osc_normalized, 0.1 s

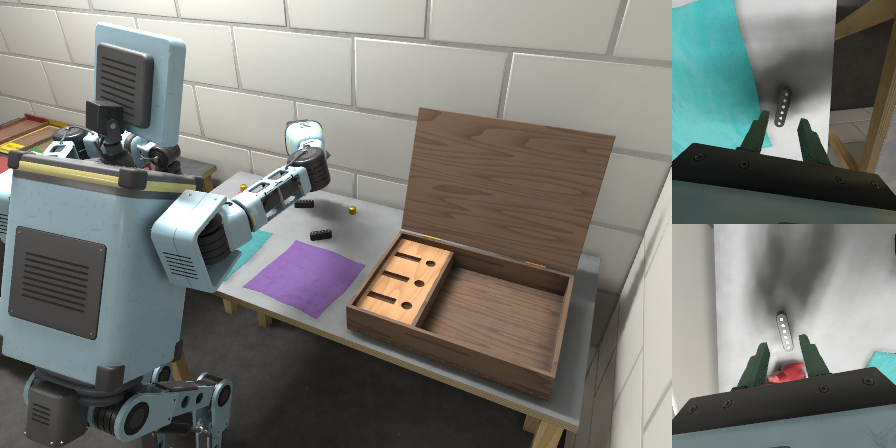R 655 -223 73, 0 1 -100, -95 -30 0, 42. L 409 105 69, 0 1 -100, 47 88 1, 41. Base. Camera -640 -835 891, 77 30 -56, 34 -94 -3

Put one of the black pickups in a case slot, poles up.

[-0.004, -0.001, -0.060, 0.000, 0.000, 0.000, 0.31, -0.006, 0.001, -0.052, 0.000, 0.000, 0.000, 0.31, 0.000, 0.000, 0.000]
